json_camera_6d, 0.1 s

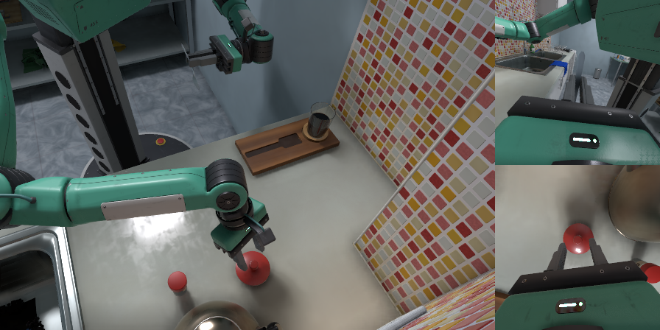R 7 190 714, 21 75 63, -65 59 -48, 46. L -145 -273 880, -87 30 -39, -47 -74 49, 10. Base. Camera 755, 7 -58 -81
{"right": {"position": [0.007, 0.190, 0.714], "rotation": [0.727, 0.310, -0.613, -0.653, 0.588, -0.477], "gripper": 0.046}, "left": {"position": [-0.145, -0.273, 0.880], "rotation": [0.140, -0.606, -0.783, -0.467, -0.738, 0.487], "gripper": 0.010}, "base": [0.000, 0.000, 0.000]}

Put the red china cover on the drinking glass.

{"right": {"position": [0.012, 0.208, 0.730], "rotation": [0.727, 0.308, -0.614, -0.653, 0.588, -0.477], "gripper": 0.046}, "left": {"position": [-0.144, -0.273, 0.880], "rotation": [0.139, -0.605, -0.784, -0.467, -0.738, 0.487], "gripper": 0.007}, "base": [0.000, 0.000, 0.000]}
